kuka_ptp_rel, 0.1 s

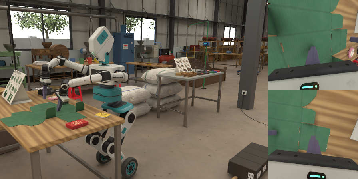R joints 118 33 -119 81 -70 76 -137, 562 -213 76, 12 0 -99, -3 -100 0, 0. L joints 100 22 -109 72 -52 57 -142, 558 6 17, 1 -51 -86, 0 -86 51, 0. Torso joints 227. Base. Camera 1410 1633 556, -72 -67 -21, -68 73 0

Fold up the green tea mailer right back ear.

R: PTP_REL {A1 -1.52, A2 -1.13, A3 0.13, A4 -4.03, A5 -1.06, A6 -1.31, A7 -2.25}
R: GRIP(0.2)
L: PTP_REL {A1 0.04, A2 -0.03, A3 -0.01, A4 0.01, A5 -0.01, A6 0.01, A7 0.05}
